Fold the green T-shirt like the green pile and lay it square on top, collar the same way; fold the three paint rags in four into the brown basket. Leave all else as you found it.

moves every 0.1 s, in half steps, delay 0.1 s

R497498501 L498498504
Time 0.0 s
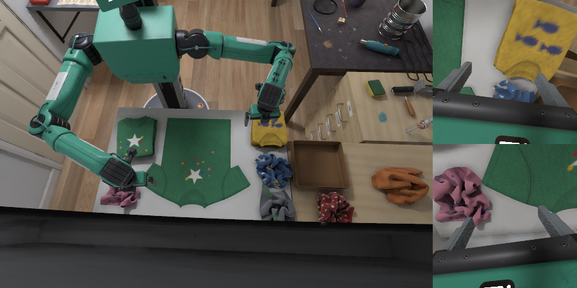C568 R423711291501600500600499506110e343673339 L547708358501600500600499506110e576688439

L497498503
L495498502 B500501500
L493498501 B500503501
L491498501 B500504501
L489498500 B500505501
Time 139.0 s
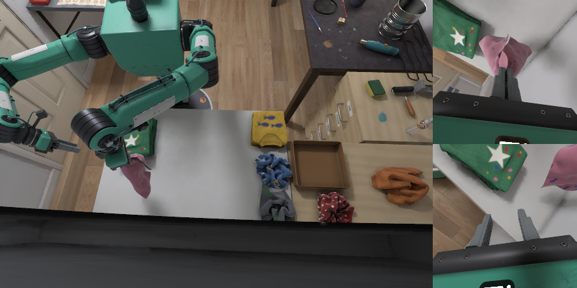C568 R360694324559581499567450445044e273670398 L429655301491600500537504407002e489632369

R513490501516516483500 L503470508503476499500
R515490500517516485500 L501470507503476499500
R516490498517516485500 L501472509501476498500
R518490499515518485500e500500500 L501472509501476498500
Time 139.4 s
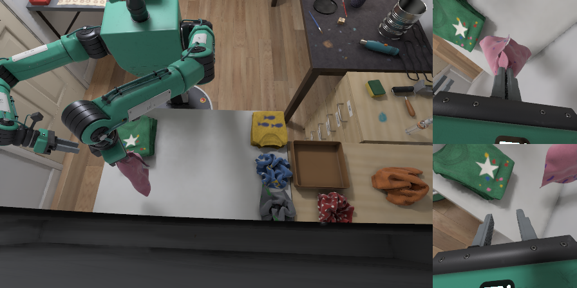C568 R362692324568573501553451431040e272671399 L429649302492600500553505416002e486629371

R516492498515518485500 L503472510501476498500
R516490498515516485500 L503474510501476498500
R519492497518516483500 L501476509501476498500
R519492495518516483500 L501478507503476497500
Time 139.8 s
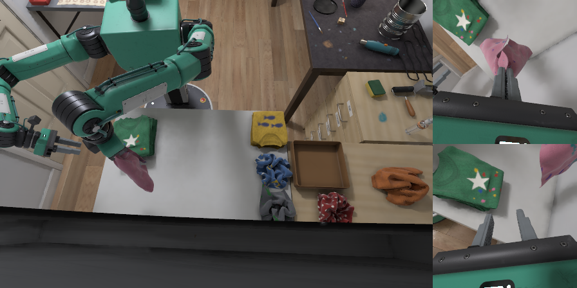C568 R365690323577564500538454420040e272672399 L429643303494600500568504426002e483626372

R519492497516516483500 L501480507503476497500
R519492497515516485500 L501482509501476498500e479490509
R518494499518516483500 L503484510499476497500
R520494499518512482500 L503484510501474498500
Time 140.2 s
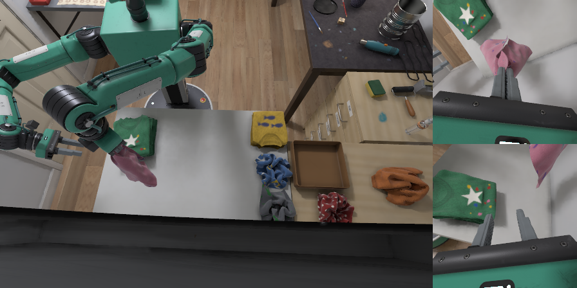C568 R369689322584555498523462411040e272674399 L429639304496600500580504440002e479624374

R518496499518508482500 L501488507501472498500
R519496497518508482500 L501490507501472498500
R520498498520508482500 L503488508501472498500
R522496498518508482500 L503488508501472498500
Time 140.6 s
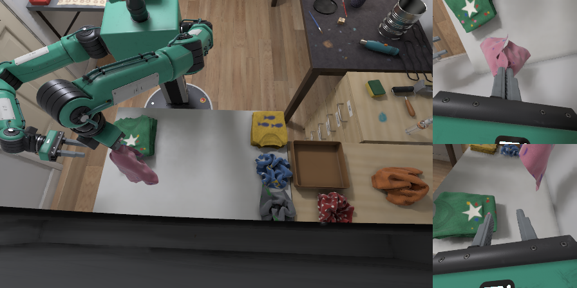C568 R373689321590543499512473405040e272677399 L429637305497600500590503457002e477623375

R522498498518508482500 L503490508499472497500
R523498496519508480500 L501492507499474497500
R523498496521508480500e506510490 L501492507501474498500
R523500496520508482500 L501494509501472498500
